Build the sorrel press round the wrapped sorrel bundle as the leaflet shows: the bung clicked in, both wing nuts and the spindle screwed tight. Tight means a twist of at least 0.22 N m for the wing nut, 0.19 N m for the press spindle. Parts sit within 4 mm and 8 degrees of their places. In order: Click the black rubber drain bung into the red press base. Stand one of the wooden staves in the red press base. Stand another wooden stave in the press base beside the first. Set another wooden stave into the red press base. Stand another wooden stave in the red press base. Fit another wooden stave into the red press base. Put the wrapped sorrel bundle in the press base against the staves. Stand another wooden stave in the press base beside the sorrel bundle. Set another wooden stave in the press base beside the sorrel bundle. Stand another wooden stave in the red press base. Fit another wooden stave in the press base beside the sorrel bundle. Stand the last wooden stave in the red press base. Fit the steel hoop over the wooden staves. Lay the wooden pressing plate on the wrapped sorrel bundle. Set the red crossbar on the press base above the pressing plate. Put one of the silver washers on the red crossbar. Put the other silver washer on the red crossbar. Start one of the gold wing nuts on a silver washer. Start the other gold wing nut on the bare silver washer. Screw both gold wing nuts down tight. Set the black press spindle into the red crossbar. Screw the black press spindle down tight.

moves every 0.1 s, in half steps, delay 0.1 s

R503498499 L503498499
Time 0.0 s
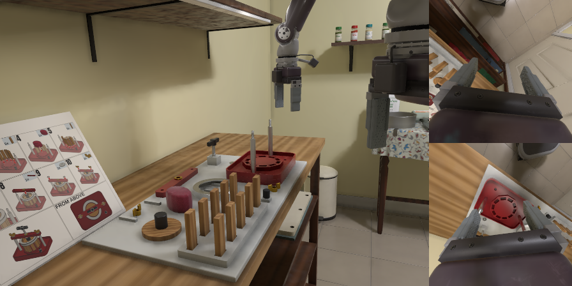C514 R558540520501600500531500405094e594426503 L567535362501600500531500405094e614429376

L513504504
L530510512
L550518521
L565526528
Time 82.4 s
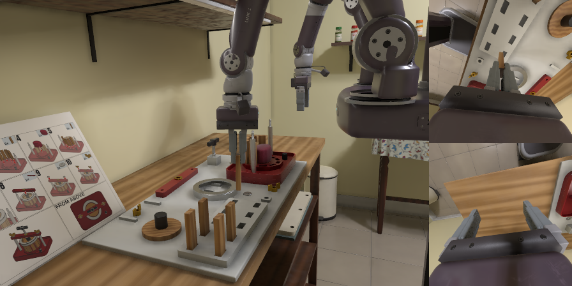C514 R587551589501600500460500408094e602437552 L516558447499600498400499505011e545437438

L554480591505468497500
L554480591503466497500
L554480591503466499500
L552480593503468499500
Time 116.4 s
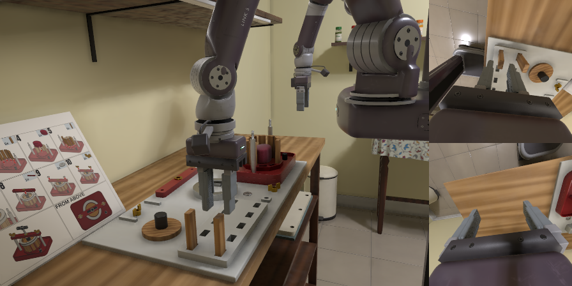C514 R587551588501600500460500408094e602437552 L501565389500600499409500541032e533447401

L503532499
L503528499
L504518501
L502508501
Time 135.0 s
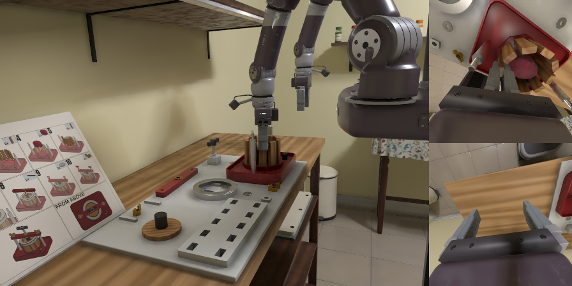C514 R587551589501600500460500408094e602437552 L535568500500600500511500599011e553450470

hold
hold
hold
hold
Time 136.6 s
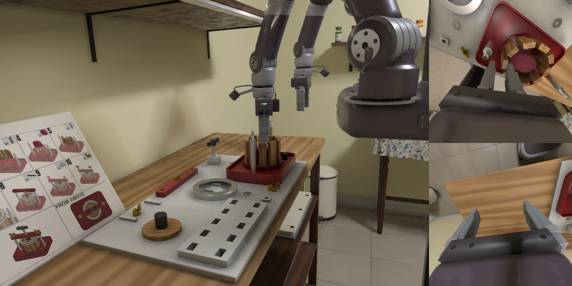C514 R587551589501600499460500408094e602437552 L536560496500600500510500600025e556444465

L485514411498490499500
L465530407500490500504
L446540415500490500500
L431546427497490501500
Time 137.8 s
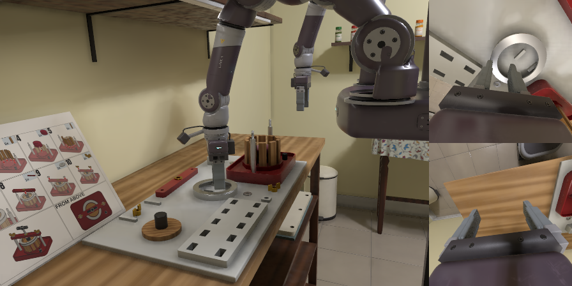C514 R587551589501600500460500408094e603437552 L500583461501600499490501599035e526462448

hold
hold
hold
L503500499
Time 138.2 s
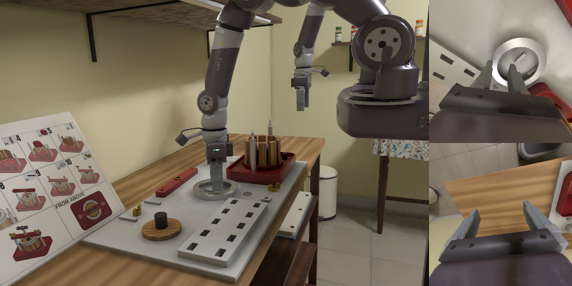C514 R587551589501600500460500408094e603437552 L499583461500600499490501599035e525462448

hold
hold
L501504492506500500500
L501508485511500499500
L500512481511500499500
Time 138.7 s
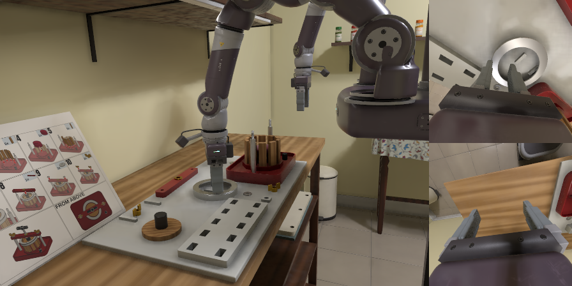C514 R587551589501600499460500408094e603437552 L499584460501600503490497599035e525463446

L499514483510500501500
L501518490
L501520496
L501514498
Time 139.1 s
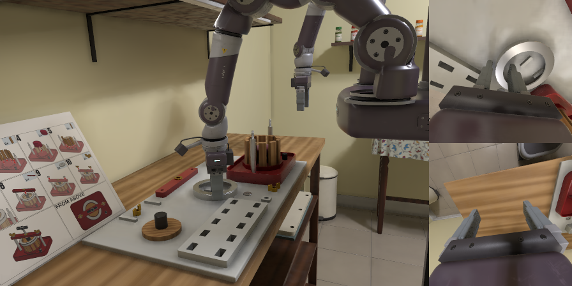C514 R587551589501600500460500408094e603437552 L499588458500600507490493599035e523465444

L501506498
L501502498
hold
hold
L501498498500500500465
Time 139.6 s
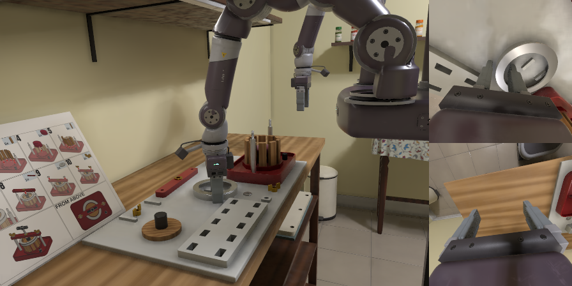C514 R587551589501600500460500408094e603437552 L499589458500600507490493599035e523467444

hold
hold
L502500501
L502496501
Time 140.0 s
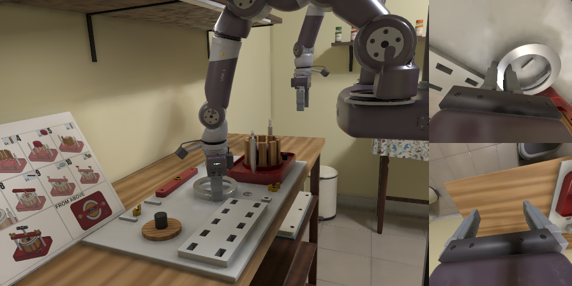C514 R587551589501600500460500408094e602437552 L499589458500600507490493599018e523467444

L502478501
L504452501
L510428508500502500500
L520412517498504499500
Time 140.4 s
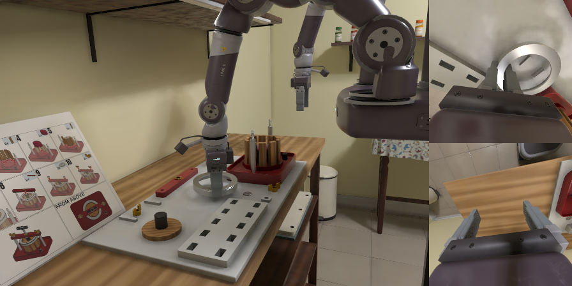C514 R587551589501600499460500408094e603437552 L500583458500600507490493599018e526459444

L524404525496504499500
L525402527496504499500
L525402527496504499500
L529404528496504499500
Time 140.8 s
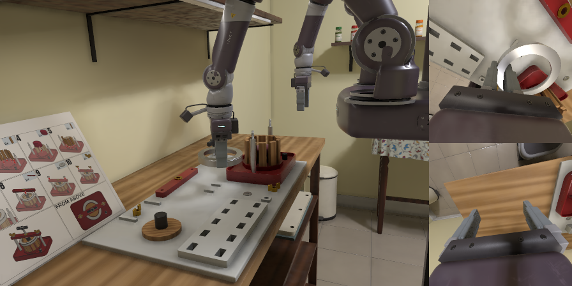C514 R587551589501600499460500408094e603437552 L504565463500600504493496600018e535447445

L535418535496504499500
L542436545496506499500
L552462561498508499500
L563484571501510498500
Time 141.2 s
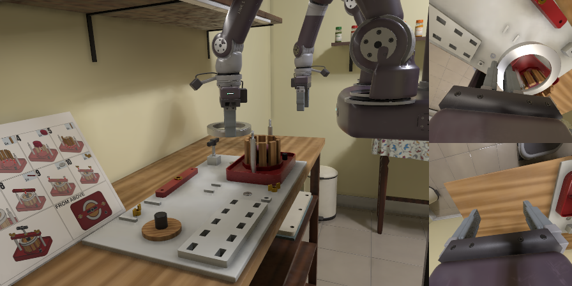C514 R587551589501600500460500408094e602437552 L512547473499600500498500600018e549435447

L567494577501512498500
L567498577503510499500
L565508572503510499500
L557520563503510499500
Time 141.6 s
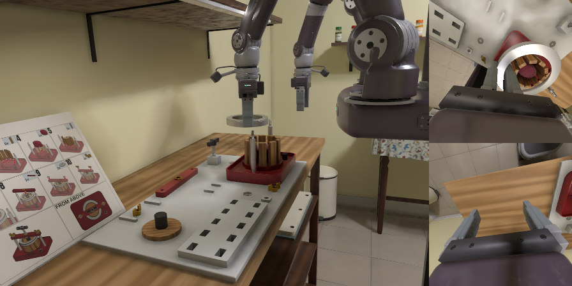C514 R587551589501600500460500408094e602437552 L525546487499600499505501600018e555436454

L541534547
L526544530504504499500
L516542516
L508534507
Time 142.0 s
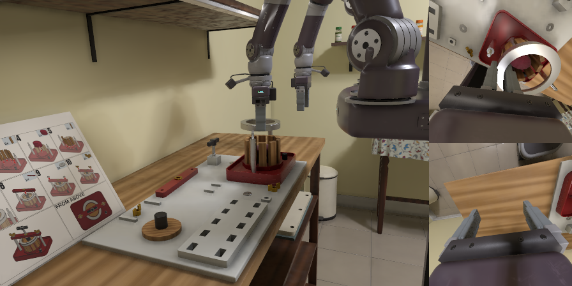C514 R587551589501600500460500408094e602437552 L534554498500600499510501600018e557441462

L504518501
L503504499
hold
hold
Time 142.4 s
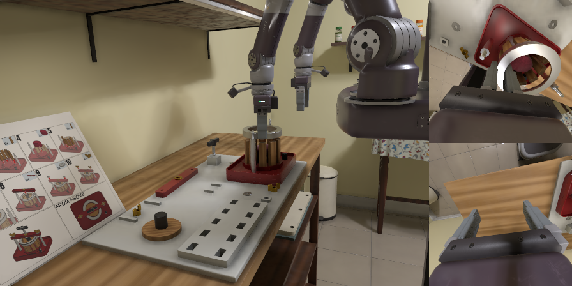C514 R587551589501600500460500408094e602437552 L535559499500600500510500599018e556444465

L501498498
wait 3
L501500498
L503504499501500498500
L503506499
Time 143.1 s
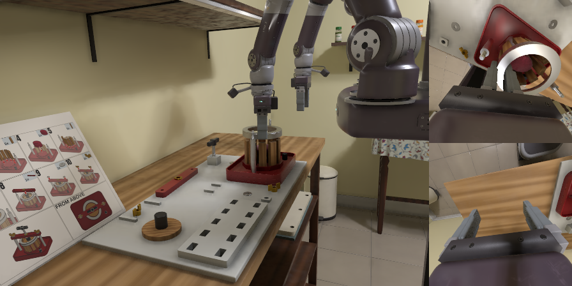C514 R587551589501600499460500408094e602437552 L535559499500600500510500599018e556444465

L500506500501500498500
L500508500501500498500
L501508498
L501508498
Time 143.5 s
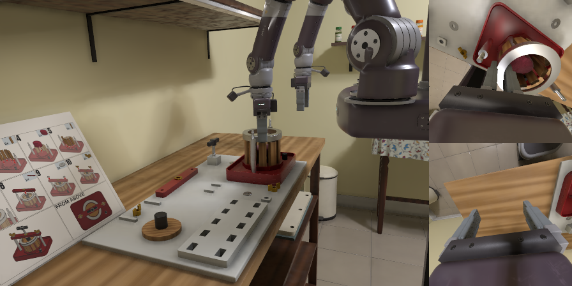C514 R587551589501600499460500408094e602437552 L535561500502600499510501599018e555446467

L501508498
L503508497
L503506497
L501506498
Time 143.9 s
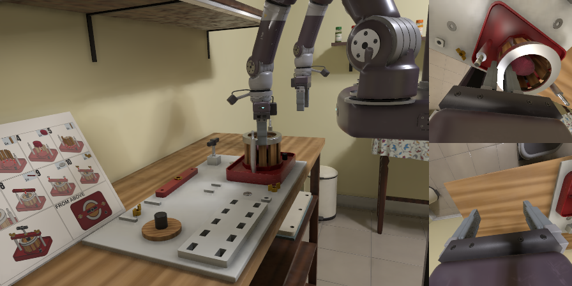C514 R587551589501600499460500408094e602437552 L535564500502600499510500599018e554448468

L501508498
L501508498
L501506498
L501508496
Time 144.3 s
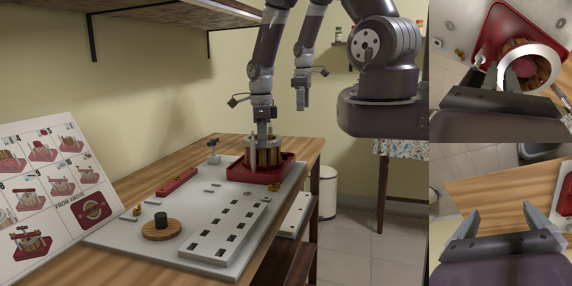C514 R587551589501600499460500408094e602437552 L535566500501600499510500599018e553449469

L501514498
L501498498
hold
hold
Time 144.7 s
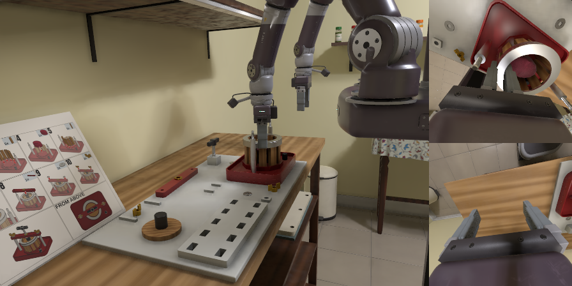C514 R587551589501600499460500408094e602437552 L535566499501600500510500599018e553449469

hold
hold
hold
L501500498500500500510
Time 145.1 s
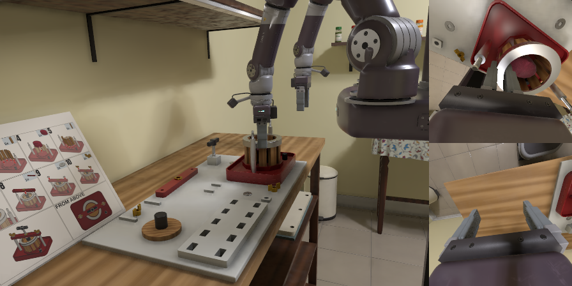C514 R587551589501600500460500408094e602437552 L535566500501600499510500599018e553449469

hold
hold
hold
L501486496
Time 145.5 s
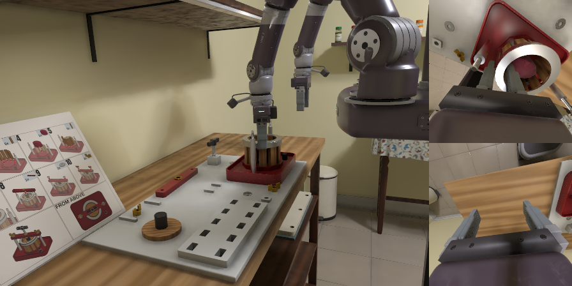C514 R587551589501600499460500408094e602437552 L535566500501600499510501599028e553449469

L501462496
L500440494
L496428486498498499500
L483432474500494500500
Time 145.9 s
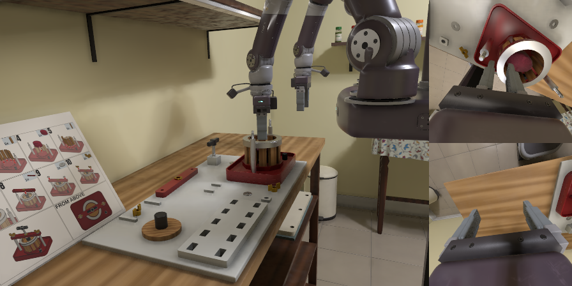C514 R587551589501600499460500408094e602437552 L534557499501600500510500600028e555444465

L466450455500488500500
L450472435500482500503
L438488421500478500500
L434502413499474502506
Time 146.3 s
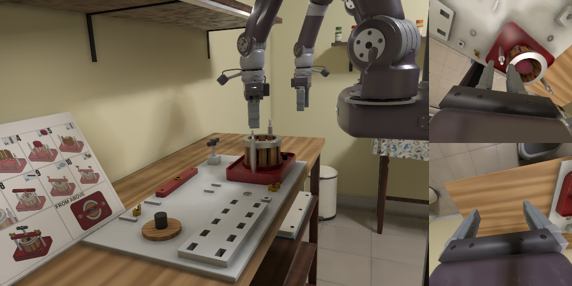C514 R587551589501600499460500408094e602437552 L526548489501600500500500600031e555437456

L432516412499474502500
L434526411499476502505
L436534414497476501500
L436538414497476501505
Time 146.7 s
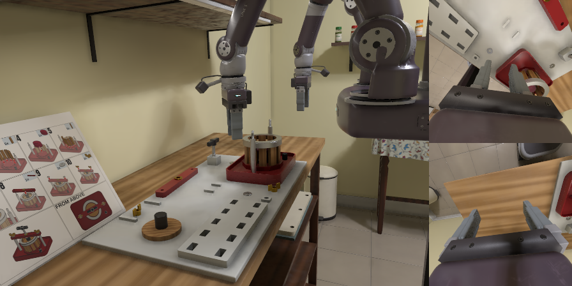C514 R587551589501600499460500408094e602437552 L511552471501600501481499598040e546438447

L436538414499476502500
L436538414499476502504
L436540414497476503500
L438540414497476503500
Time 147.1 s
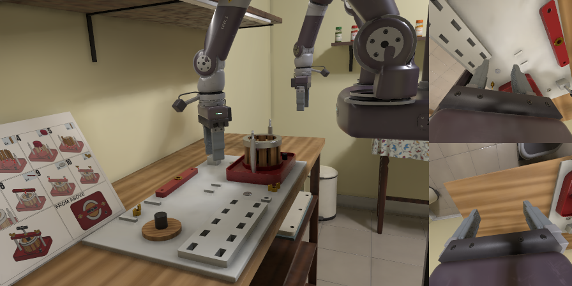C514 R587551589501600499460500408094e603437552 L497560453501600501464499593049e535444440

L438538414497476501500
L435538416499476502500
L435538416499476502500
L439538417497476501500
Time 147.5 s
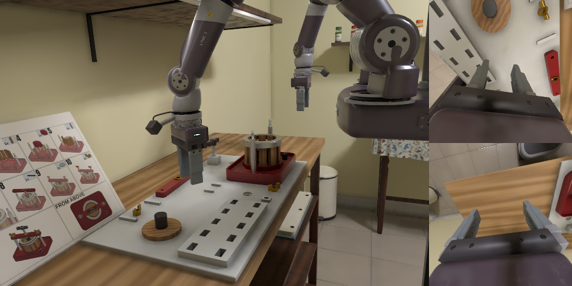C514 R587551589501600499460500408094e603437552 L483569435501600501448499585049e524453430

L442536420497478501500
L451530431499480502500
L464522450499486502500
L479514468499492504500
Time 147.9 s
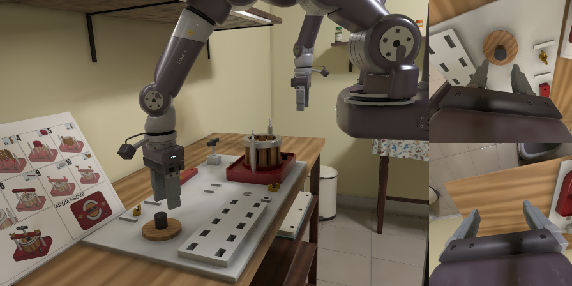C514 R587551588501600500460500408094e603437552 L471576420501600501435500576049e516464420

L490506484
L498502493499498502500
hold
L501500498
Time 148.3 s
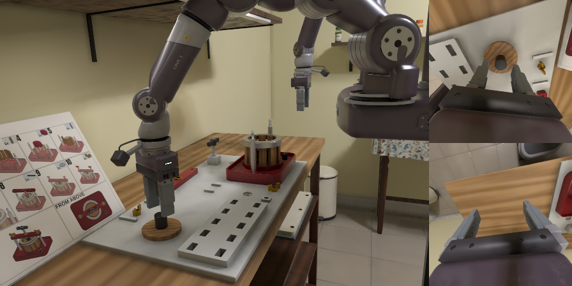C514 R587551589501600500460500408094e603437552 L469578417500600501433499575049e514467418

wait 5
L502498501
hold
L502498501
hold
hold
L503512499
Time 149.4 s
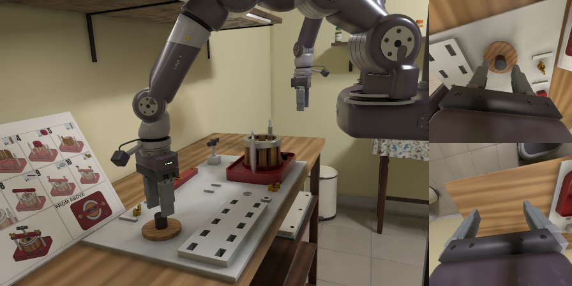C514 R587551588501600500460500408094e603437552 L469578418500600501433499575049e514467418

L501524498
L501526498
L501522498
L503514499
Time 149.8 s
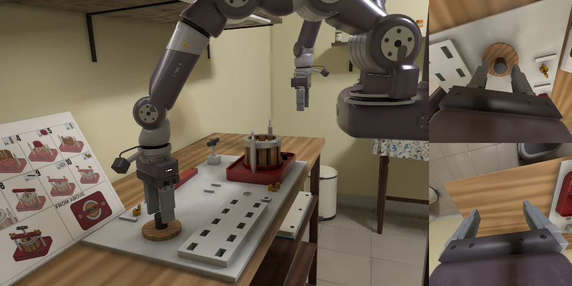C514 R587551588501600500460500408094e603437552 L469582417500600501433500575049e513471418

L503506499
L502502501
hold
hold
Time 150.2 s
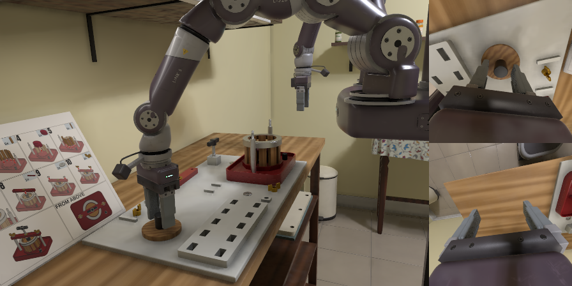C514 R587551588501600500460500408094e603437552 L469584417500600501433499575049e512472418

L501498498500500500460
L501498498500500500460
L503498499500500500471
hold
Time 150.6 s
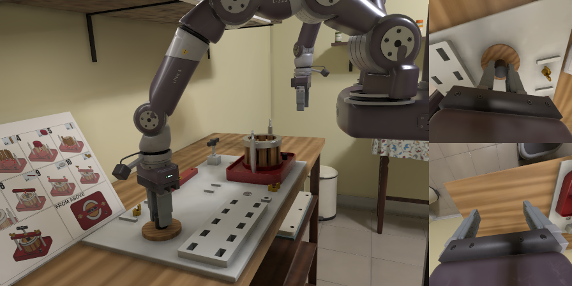C514 R587551589501600500460500408094e603437552 L469584417500600501433500575027e512473418

L503494499
L502476501
L505458504500498500500
L517452520500496500500
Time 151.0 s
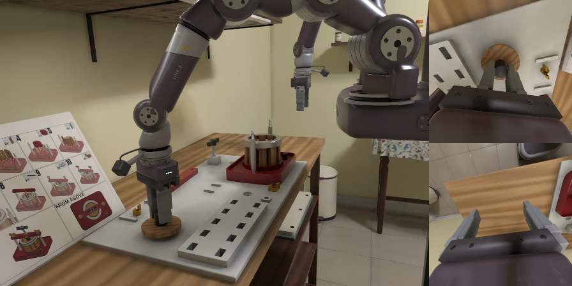C514 R587551588501600500460500408094e603437552 L469581418500600500433500574027e513471418

L529454539500496500500
L544454559501494498500
L553452574501490498500
L557452582501490498500
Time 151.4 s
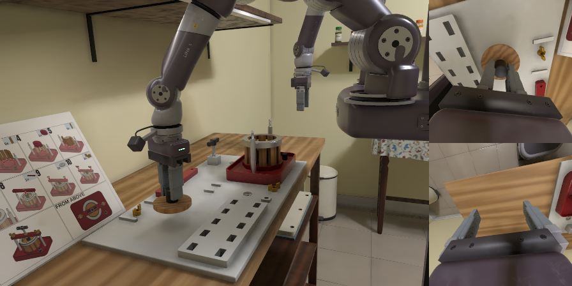C514 R587551588501600500460500408094e603437552 L476571427499600500430499571027e518461423

L561452583501490498500
L561452583501490498500
L562452581503490499500
L561452583503490499500
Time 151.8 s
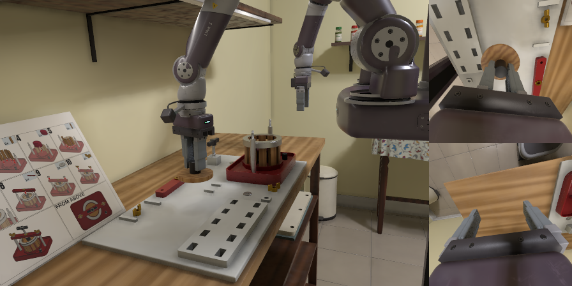C514 R587551589501600500460500408094e603437552 L489561445499600500425500566027e528449433

L561452583501488498500
L559452583501488498500
L559452583503490499500
L561452583503490497500
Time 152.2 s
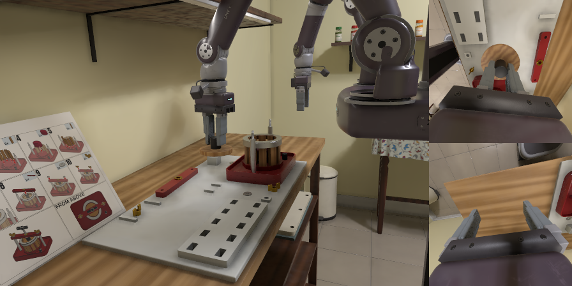C514 R587551589501600500460500408094e602437552 L501551463499600499419500559027e539441442

L562454581501490496500
L563462584501490498500
L564472588503490499500
L566484589503488499500
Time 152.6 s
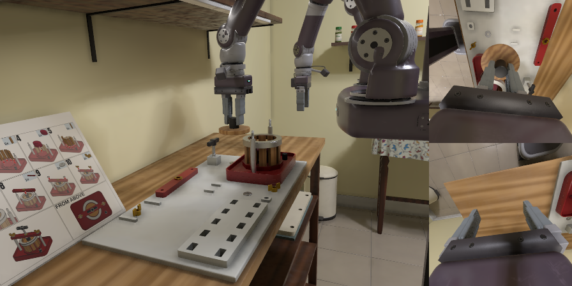C514 R587551589501600500460500408094e602437552 L515542482499600499415500553027e550435449

L566494589503488499500
L563504590503490499500
L562514586501490498500
L554534572501490498500
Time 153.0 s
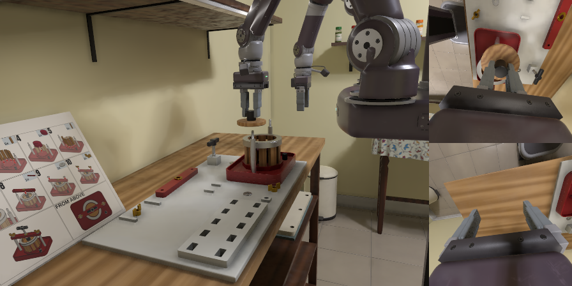C514 R587551589501600500460500408094e602437552 L530543504499600499410500544027e558438461

L543550556503492499500
L527548534
L515536518503498499500
L508518507
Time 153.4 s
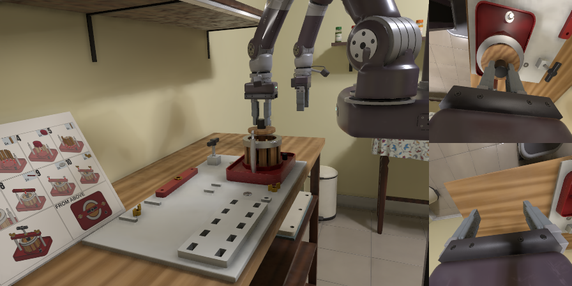C514 R587551589501600500460500408094e602437552 L536552512500600500409500541027e558444469

L504506501
hold
hold
hold
hold
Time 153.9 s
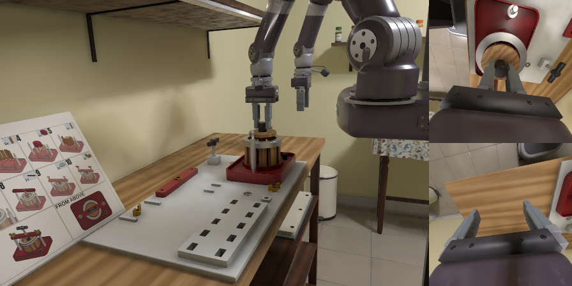C514 R587551589501600499460500408094e602437552 L537554513500600500409500541027e558446470

hold
hold
L501498496
L500498494
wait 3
L501498498
L499504497
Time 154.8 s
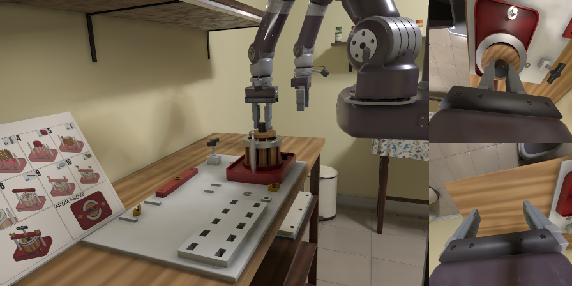C514 R587551589501600499460500408094e602437552 L536554513500600500409500541027e558446470

L499508497497500501500
L499508497
L501506498
L501506496
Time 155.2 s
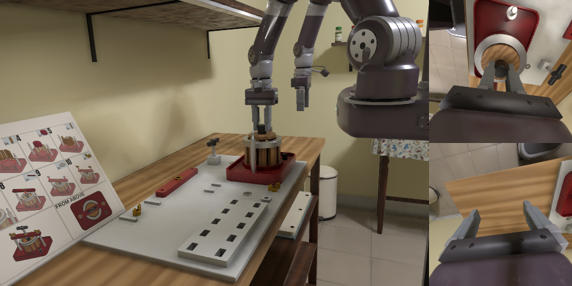C514 R587551589501600499460500408094e602437552 L536556513500600499409500541027e558447471

L501508496
L501508498
L501508498
L501508498
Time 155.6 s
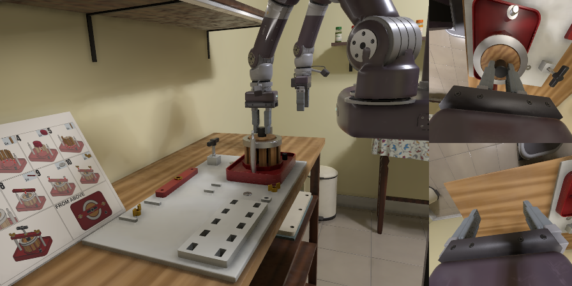C514 R587551589501600500460500408094e602437552 L536558513500600499409500541027e557449472

L501508496
L503506497
L503506497
L501508496
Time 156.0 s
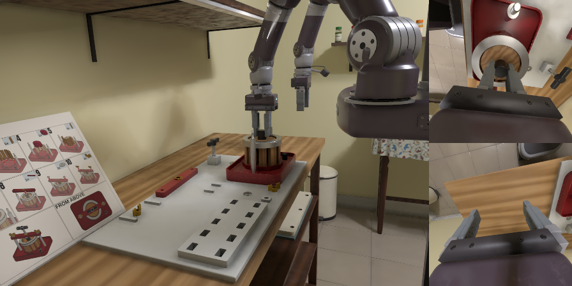C514 R587551589501600499460500408094e602437552 L536560513500600499409500541027e557450473

L501508496
L501508498
L501508498
L501508498
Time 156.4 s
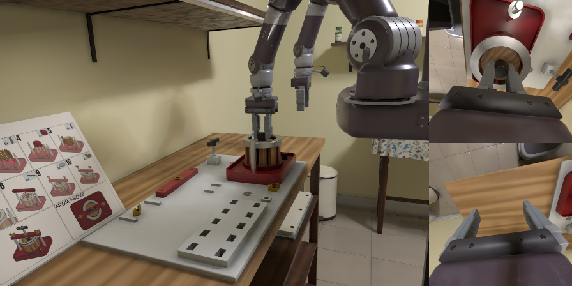C514 R587551589501600499460500408094e602437552 L536563513500600499409500541027e556451474

L501508496
L501498498
hold
L501498498
